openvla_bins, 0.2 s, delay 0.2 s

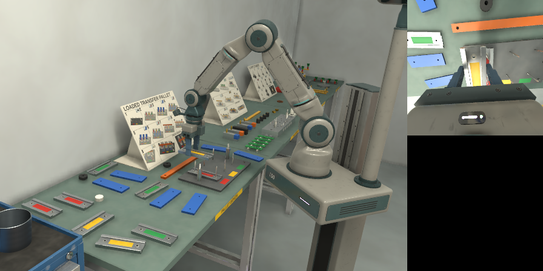R -47 62 1520, -7 94 32, 46 -26 85, 52. Base. Camera 691, 7 -94 -33

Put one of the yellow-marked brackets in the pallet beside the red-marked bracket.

151 121 153 128 128 128 96 128 128 128
